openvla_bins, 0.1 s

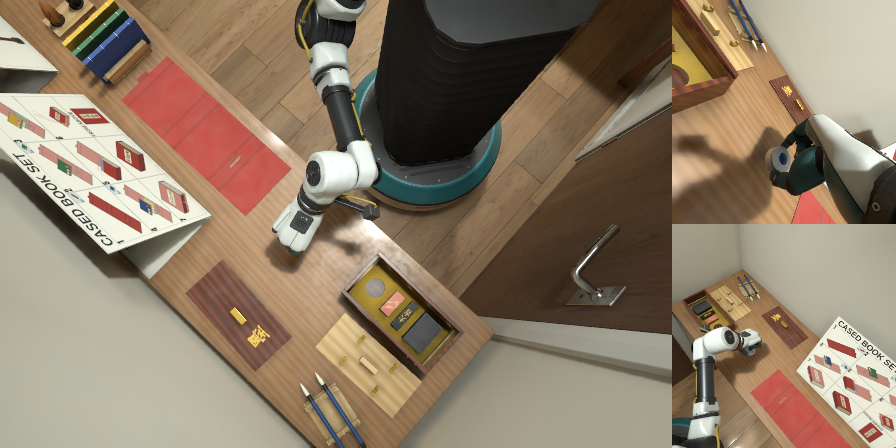R -77 23 1032, -15 7 99, -48 87 -13, 20, tips 15 22 124, 15 70 126, 7 44 65, -10 40 58, -21 40 53. Base. Camera 1084, 0 -16 -99

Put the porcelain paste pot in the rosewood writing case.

142 137 122 128 125 116 16 128 128 128 128 128 128 128 129 127 128 128 128 128 128 127 128 128 128
